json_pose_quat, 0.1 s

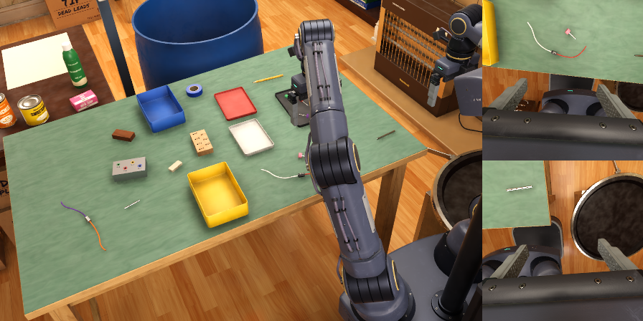R 356 -268 179, 0 0 -100, 0 -100 0, 110. L 427 128 235, 0 0 -100, 0 -100 0, 110. Base. Camera -394 670 1017, 67 -26 -69, -44 -89 -9
{"right": {"position": [0.356, -0.268, 0.179], "rotation": [0.000, -1.000, 0.000, 0.001], "gripper": 0.110}, "left": {"position": [0.427, 0.128, 0.235], "rotation": [0.000, 1.000, 0.000, -0.001], "gripper": 0.110}, "base": [0.000, 0.000, 0.000]}

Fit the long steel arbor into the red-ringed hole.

{"right": {"rotation": [0.000, -1.000, 0.000, 0.000]}, "left": {"rotation": [0.000, 1.000, 0.000, 0.000]}, "base": [0.034, 0.000, -0.001]}
